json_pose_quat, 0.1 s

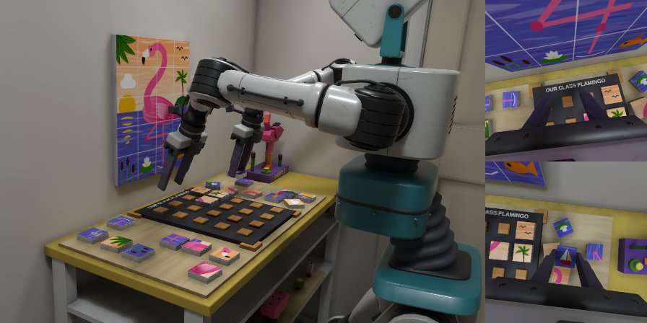R 556 -237 80, 25 -2 -97, -5 -100 0, 49. L 636 18 86, 38 -2 -93, -4 -100 0, 64. Base. Camera -92 993 455, 44 -86 -24, -88 -47 6
{"right": {"position": [0.556, -0.237, 0.080], "rotation": [0.005, 0.992, -0.024, 0.126], "gripper": 0.049}, "left": {"position": [0.636, 0.018, 0.086], "rotation": [0.006, 0.981, -0.018, 0.192], "gripper": 0.064}, "base": [0.000, 0.000, 0.000]}

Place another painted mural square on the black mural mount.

{"right": {"position": [0.520, -0.204, 0.082], "rotation": [0.003, 0.992, -0.018, 0.123], "gripper": 0.045}, "left": {"position": [0.641, 0.067, 0.085], "rotation": [0.001, 0.987, -0.023, 0.159]}}
